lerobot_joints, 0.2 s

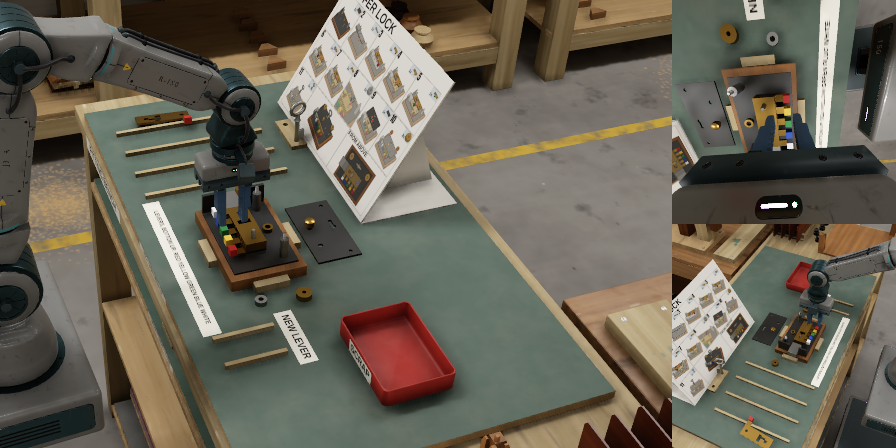R joints 3 3 5 118 0 59 -85, 438 15 992, 0 0 -100, -100 4 0, 26. Torso joints 437. Base. Camera -87 -1337 2104, 37 70 -61, 90 -43 6
{"j1.pos": 3.0, "j2.pos": 3.2, "j3.pos": 5.5, "j4.pos": 118.0, "j5.pos": -0.5, "j6.pos": 58.7, "j7.pos": -85.0, "grip.pos": 23, "t1.pos": 436.7, "forward.pos": 0.0, "left.pos": 0.0, "turn_left.pos": 0.0}

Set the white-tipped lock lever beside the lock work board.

{"j1.pos": -1.0, "j2.pos": 3.6, "j3.pos": 8.8, "j4.pos": 117.7, "j5.pos": -0.5, "j6.pos": 58.7, "j7.pos": -77.7, "grip.pos": 23, "t1.pos": 436.7, "forward.pos": 0.0, "left.pos": 0.0, "turn_left.pos": 0.0}
